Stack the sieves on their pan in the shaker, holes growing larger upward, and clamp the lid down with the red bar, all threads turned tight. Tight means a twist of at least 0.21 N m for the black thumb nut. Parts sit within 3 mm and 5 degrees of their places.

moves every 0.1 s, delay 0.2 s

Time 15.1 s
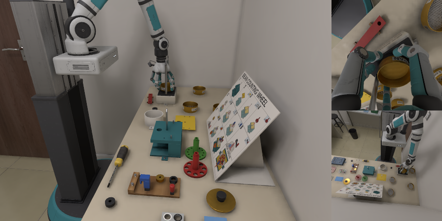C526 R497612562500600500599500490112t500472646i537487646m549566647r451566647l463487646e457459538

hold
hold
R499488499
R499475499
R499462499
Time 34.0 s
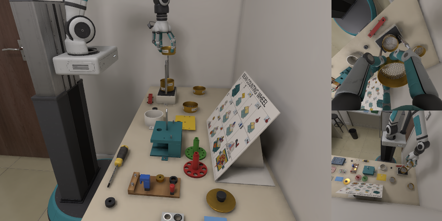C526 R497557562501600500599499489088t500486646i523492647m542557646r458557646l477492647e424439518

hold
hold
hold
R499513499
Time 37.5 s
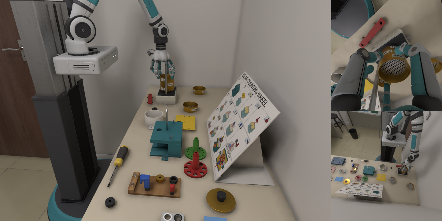C526 R497592562500600500599500489111t500474647i539487646m548567646r452566646l462488646e442447529

R502448500
R508451503
R516457507
R526468512
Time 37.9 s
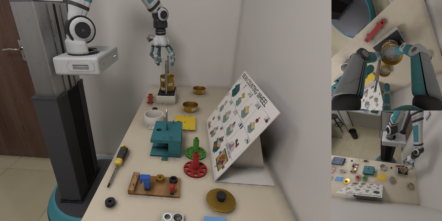C526 R498569563501600500599499489111t500474647i539487646m548567646r452566646l462488646e430441521

R534480515
R540495518
R543506520
R543515519
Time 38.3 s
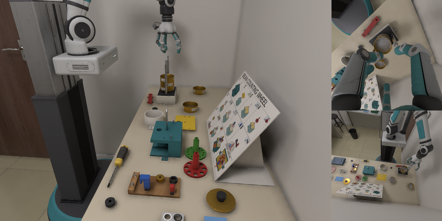C526 R511557569500600500599500489111t500474647i539487646m548567646r452566646l462488646e437444525

R541522518
R538527517
R535531516
R533534515
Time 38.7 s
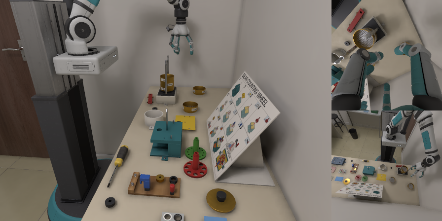C526 R530565578500600500599500489111t500474647i539487646m548567646r452566646l462488646e454455534

R530537514
R526541512
R522544509
R516545506
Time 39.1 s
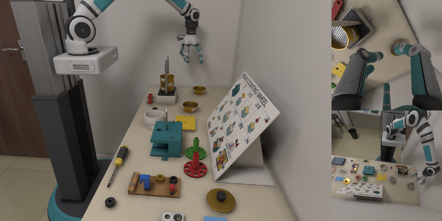C526 R544581585500600500599500489111t500474647i539487646m548567646r452566646l462488646e468471542

R509543504
R503534502
R500524500
R499511499
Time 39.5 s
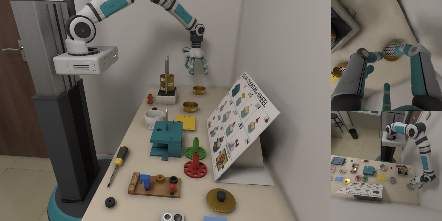C526 R551601588500600500599500489111t500474647i539487646m548567646r452566646l462488646e475485546

hold
hold
R499499499
R499502499
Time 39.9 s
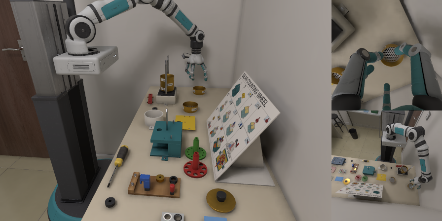C526 R551606588500600500599500489111t500474647i539487646m548567646r452566646l462488646e476487546

R499515499
R499529499
R498538499
R499538499
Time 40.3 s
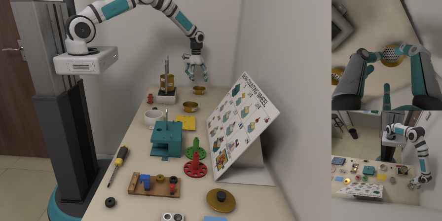C526 R551611588500600500599500489111t500474647i539487646m548567646r452566646l462488646e478491547

R499530499m500499501
R499518499
R498508499
hold
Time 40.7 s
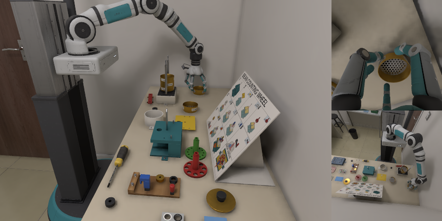C526 R551626588500600500599500489111t500474647i539487646m548567646r452566646l462488646e481500549

hold
hold
Rt500512500i493503502m496495500r505492501l507502502
hold
Ri492503501m496495500r505493500l508502501
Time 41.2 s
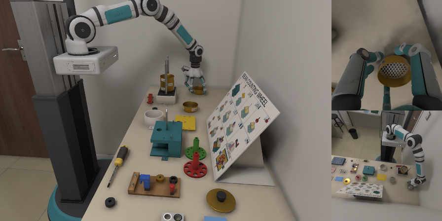C526 R551627588500600500599500489108t500476647i538487647m548565647r453565646l462488647e481501549

Ri489503499m496495500r504495500l510503499
Ri490503499m496495500l509503499
Rt500502499i493502499r503496500
Rm496495499r504495499
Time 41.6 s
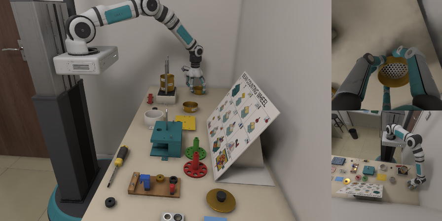C526 R551627588500600500599500489091t500485647i527491647m543559647r458558647l473491647e481501549

Rt500504498i496502498m496495499r506494500l503501499
Ri494503498m495494500r507493500l504502499
Rt500505498i492504497m493493500r508493501l505503498
Rt500505497i491504496m492492501r509492501l506503497
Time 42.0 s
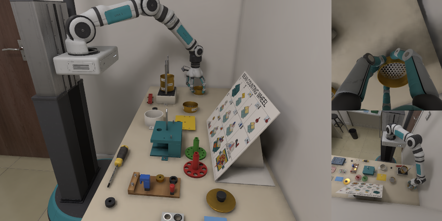C526 R551627588500600500599500489089t500485647i524492647m542558646r458557646l476492647e481501549

hold
R499497499
R499488499
R499477499
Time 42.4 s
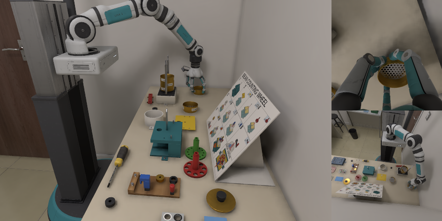C526 R551627588500600500599500489088t500486646i522492646m542558646r458558646l477492646e481500549

R499465499
R498456499
R496450498
R494449497
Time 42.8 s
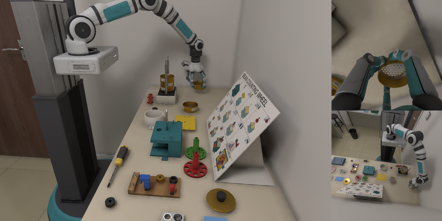C526 R550611588501600500599499489088t500486646i522492646m542558646r458558646l477492646e478491547

R492449496
R489450494
R485451492
R481453491
